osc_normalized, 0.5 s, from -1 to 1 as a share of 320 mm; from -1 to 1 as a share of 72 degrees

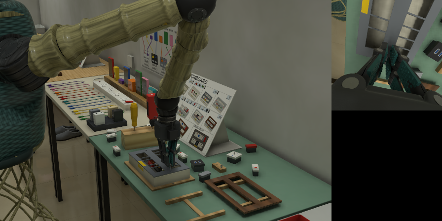R 521 -311 88, 0 0 -100, 98 -22 0, 8. Base. Camera -431 -1473 789, 60 73 -32, 77 -64 -2

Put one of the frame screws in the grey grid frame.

[0.000, 0.000, -0.031, 0.000, 0.000, 0.000, 1.00, 0.000, 0.000, 0.000]
